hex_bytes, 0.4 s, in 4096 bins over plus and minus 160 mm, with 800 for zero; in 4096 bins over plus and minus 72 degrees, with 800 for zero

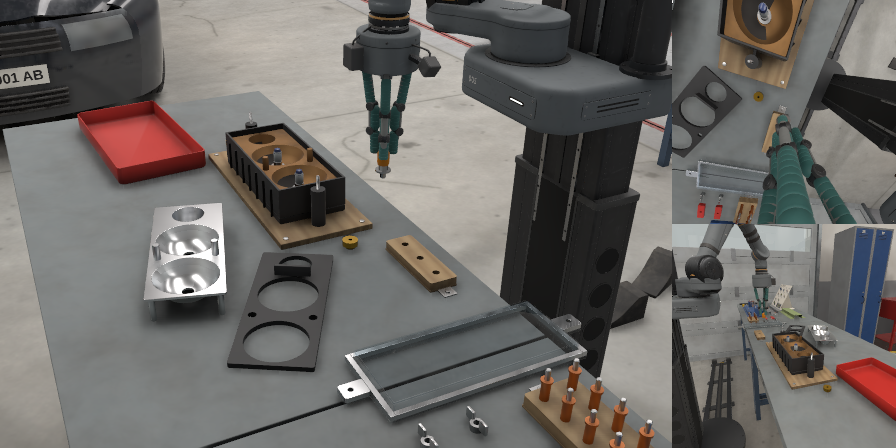R 78 491 1162, -1 100 0, 8 0 100, 19. Base. Camera 667, 0 48 88, 100 0 0

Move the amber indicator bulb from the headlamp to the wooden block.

5D95BBA1E800800800FFF800800800
